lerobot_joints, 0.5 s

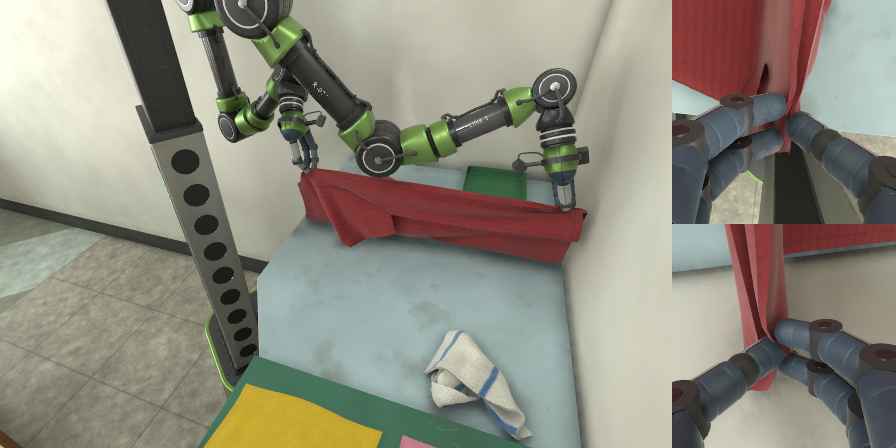R joints 38 32 85 -34 -102 -83, 548 -643 204, 36 -15 -92, 72 67 17, 0, tips 0 -8 144, 12 4 144, -12 3 147. L joints -70 0 130 33 -100 122, 169 -174 204, 14 -18 -97, -75 -66 1, 0, tips 0 10 145, 12 -7 146, -12 -7 146. Torso joints 659. Base. Camera -177 -997 676, 36 71 -60, 87 -49 -6
{"right_j1.pos": 37.9, "right_j2.pos": 32.1, "right_j3.pos": 84.7, "right_j4.pos": -33.9, "right_j5.pos": -101.8, "right_j6.pos": -83.3, "right_grip.pos": 0, "right_thumb_x.pos": 0.0, "right_thumb_y.pos": -8.4, "right_thumb_z.pos": 144.0, "right_index_x.pos": 11.5, "right_index_y.pos": 3.6, "right_index_z.pos": 144.4, "right_middle_x.pos": -11.5, "right_middle_y.pos": 2.7, "right_middle_z.pos": 146.9, "left_j1.pos": -70.5, "left_j2.pos": 0.3, "left_j3.pos": 130.3, "left_j4.pos": 33.2, "left_j5.pos": -99.8, "left_j6.pos": 122.0, "left_grip.pos": 0, "left_thumb_x.pos": 0.0, "left_thumb_y.pos": 9.8, "left_thumb_z.pos": 145.0, "left_index_x.pos": 11.5, "left_index_y.pos": -7.3, "left_index_z.pos": 146.1, "left_middle_x.pos": -11.5, "left_middle_y.pos": -7.4, "left_middle_z.pos": 146.1, "t1.pos": 659.1, "forward.pos": 0.0, "left.pos": 0.0, "turn_left.pos": 0.0}

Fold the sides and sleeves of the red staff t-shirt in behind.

{"right_j1.pos": 43.6, "right_j2.pos": 30.7, "right_j3.pos": 80.3, "right_j4.pos": -29.8, "right_j5.pos": -96.8, "right_j6.pos": -86.3, "right_grip.pos": 0, "right_thumb_x.pos": 0.0, "right_thumb_y.pos": 22.5, "right_thumb_z.pos": 123.3, "right_index_x.pos": 11.5, "right_index_y.pos": -17.7, "right_index_z.pos": 132.0, "right_middle_x.pos": -11.5, "right_middle_y.pos": -25.6, "right_middle_z.pos": 129.4, "left_j1.pos": -79.7, "left_j2.pos": 2.6, "left_j3.pos": 120.7, "left_j4.pos": 25.8, "left_j5.pos": -94.8, "left_j6.pos": 125.6, "left_grip.pos": 0, "left_thumb_x.pos": 0.0, "left_thumb_y.pos": -22.6, "left_thumb_z.pos": 123.4, "left_index_x.pos": 11.5, "left_index_y.pos": 18.8, "left_index_z.pos": 131.5, "left_middle_x.pos": -11.5, "left_middle_y.pos": 18.2, "left_middle_z.pos": 131.7, "t1.pos": 659.1, "forward.pos": 0.0, "left.pos": -0.1, "turn_left.pos": 0.0}
